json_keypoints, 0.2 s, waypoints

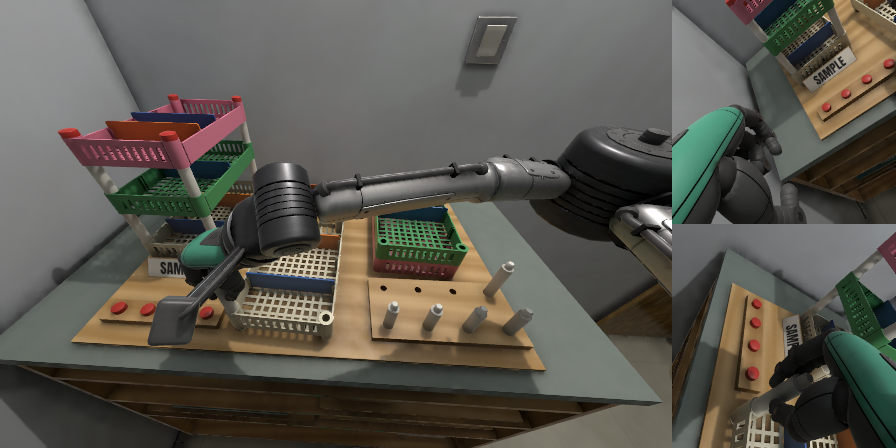R 353 134 1002, 7 10 -99, 47 87 12, 9, tips 15 37 123, 24 60 124, 6 61 124, -10 43 56, -22 42 51. L 225 445 1112, 0 0 -100, -99 15 0, 19, tips 17 -23 107, 17 -71 107, 7 -44 74, -10 -40 66, -21 -39 60. Base. Camera 146 -10 1298, 76 -9 -64, -10 -99 1
{"right": {"points": [344.7, 121.2, 1121.4, 346.2, 121.1, 1000.6, 359.7, 146.0, 1004.1], "thumb": [14.6, 37.0, 122.6], "index": [24.5, 59.7, 124.4], "middle": [5.8, 61.4, 123.9], "ring": [-9.9, 42.5, 56.0], "little": [-21.8, 41.6, 51.1]}, "left": {"points": [225.4, 444.5, 1231.8, 206.2, 447.6, 1111.8, 244.5, 441.8, 1111.8], "thumb": [16.8, -23.4, 106.6], "index": [16.8, -70.6, 107.4], "middle": [6.5, -43.6, 73.9], "ring": [-10.0, -40.3, 66.0], "little": [-21.4, -39.0, 59.6]}, "base": [0.0, 0.0, 0.000]}

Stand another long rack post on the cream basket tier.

{"right": {"points": [345.7, 122.3, 1120.3, 348.2, 124.7, 999.9, 357.6, 142.2, 1002.1], "thumb": [15.1, 42.0, 120.6], "index": [23.0, 56.7, 123.4], "middle": [5.8, 57.9, 122.9], "ring": [-10.1, 42.1, 56.5], "little": [-21.3, 41.2, 51.4]}, "left": {"points": [226.6, 445.2, 1231.6, 207.2, 448.3, 1111.6, 245.7, 442.5, 1111.6], "thumb": [16.8, -23.3, 106.8], "index": [17.3, -71.0, 107.9], "middle": [6.4, -43.6, 74.5], "ring": [-10.0, -40.0, 66.0], "little": [-21.1, -39.4, 59.6]}}
